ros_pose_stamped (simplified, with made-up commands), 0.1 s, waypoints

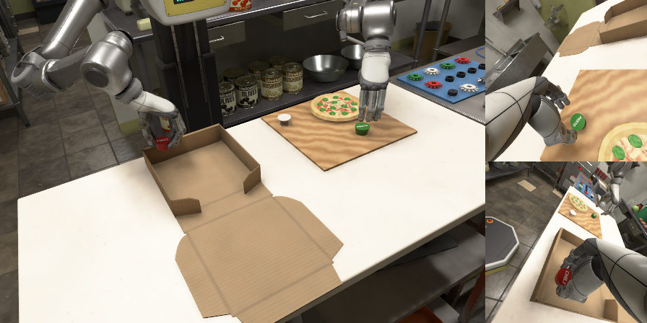R 529 -295 85, -3 -13 -99, 20 97 -14, 32, tips 15 26 134, 25 74 136, 7 75 136, -11 68 131. L 698 217 82, -5 4 -100, -77 64 7, 53, tips 13 -16 134, 25 -85 136, 6 -85 135, -11 -87 131. Base. Camera 1325 -444 579, -73 34 -60, 47 88 -8
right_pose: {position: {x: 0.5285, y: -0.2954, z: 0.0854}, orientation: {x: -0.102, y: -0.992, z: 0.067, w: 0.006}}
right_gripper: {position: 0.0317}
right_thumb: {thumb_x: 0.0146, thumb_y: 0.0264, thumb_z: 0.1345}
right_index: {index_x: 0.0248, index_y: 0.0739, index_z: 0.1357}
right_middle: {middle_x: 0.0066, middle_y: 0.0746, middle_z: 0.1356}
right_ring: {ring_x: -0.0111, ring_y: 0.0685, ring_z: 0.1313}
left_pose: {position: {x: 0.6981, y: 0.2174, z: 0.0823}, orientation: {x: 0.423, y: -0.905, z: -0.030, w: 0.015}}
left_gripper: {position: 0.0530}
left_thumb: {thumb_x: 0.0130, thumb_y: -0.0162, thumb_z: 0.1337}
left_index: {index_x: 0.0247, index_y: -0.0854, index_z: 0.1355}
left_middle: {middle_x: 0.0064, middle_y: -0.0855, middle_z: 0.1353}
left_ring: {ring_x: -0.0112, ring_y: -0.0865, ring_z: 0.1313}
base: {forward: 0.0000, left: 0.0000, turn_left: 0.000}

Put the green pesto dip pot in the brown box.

right_pose: {position: {x: 0.5282, y: -0.2939, z: 0.0580}, orientation: {x: -0.102, y: -0.993, z: 0.067, w: 0.006}}
right_gripper: {position: 0.0169}
right_thumb: {thumb_x: 0.0137, thumb_y: 0.0341, thumb_z: 0.1328}
right_index: {index_x: 0.0240, index_y: 0.0684, index_z: 0.1343}
right_middle: {middle_x: 0.0066, middle_y: 0.0716, middle_z: 0.1346}
right_ring: {ring_x: -0.0111, ring_y: 0.0694, ring_z: 0.1313}
left_pose: {position: {x: 0.6982, y: 0.2179, z: 0.0549}, orientation: {x: 0.427, y: -0.903, z: -0.029, w: 0.015}}
left_gripper: {position: 0.0534}
left_thumb: {thumb_x: 0.0128, thumb_y: -0.0159, thumb_z: 0.1337}
left_index: {index_x: 0.0247, index_y: -0.0856, index_z: 0.1355}
left_middle: {middle_x: 0.0064, middle_y: -0.0847, middle_z: 0.1348}
left_ring: {ring_x: -0.0112, ring_y: -0.0870, ring_z: 0.1313}
base: {forward: -0.0002, left: -0.0008, turn_left: 0.000}
